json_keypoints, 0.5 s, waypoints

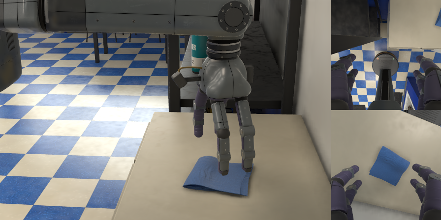R 732 -374 93, 0 0 -100, -32 95 0, 138, tips 22 -79 176, 22 78 176, -22 78 176, -22 -78 176. L 535 3 264, 0 0 -100, 0 -100 0, 151, tips 22 88 176, 22 -88 176, -22 -88 176, -22 88 176. Camera 728 -1153 479, -12 92 -37, 99 12 -3
{"right": {"points": [732.8, -374.0, 212.6, 757.9, -448.7, 92.5, 706.8, -299.4, 92.7], "thumb": [22.0, -78.7, 176.1], "index": [22.1, 78.2, 176.2], "middle": [-22.1, 77.9, 176.2], "ring": [-22.1, -78.2, 176.1]}, "left": {"points": [534.8, 2.5, 384.5, 534.7, -83.1, 264.5, 534.8, 88.2, 264.5], "thumb": [22.1, 87.6, 175.9], "index": [22.1, -87.6, 175.9], "middle": [-22.1, -87.6, 175.9], "ring": [-22.1, 87.7, 175.9]}}

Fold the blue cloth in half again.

{"right": {"points": [744.6, -367.4, 184.7, 744.0, -446.7, 64.9, 745.5, -288.9, 64.5], "thumb": [22.0, -78.6, 176.2], "index": [22.1, 78.2, 176.0], "middle": [-22.1, 78.3, 176.1], "ring": [-22.1, -78.6, 176.0]}, "left": {"points": [534.8, 2.9, 384.5, 534.8, -82.8, 264.5, 534.8, 88.5, 264.4]}}
